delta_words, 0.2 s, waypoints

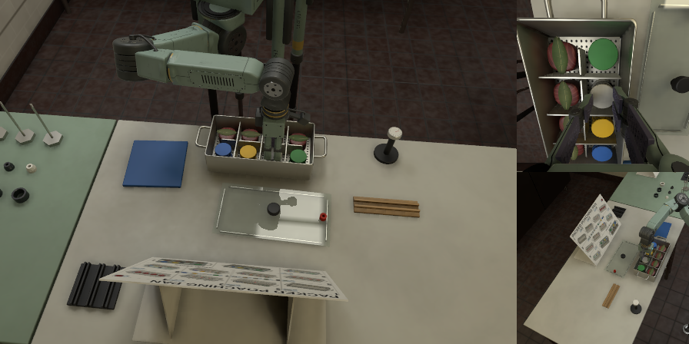R 42 853 673, 0 100 0, -11 0 -99, 32. Base. Camera 933, 0 82 57, 100 0 0

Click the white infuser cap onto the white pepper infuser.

R right 0 close 4 B500500500
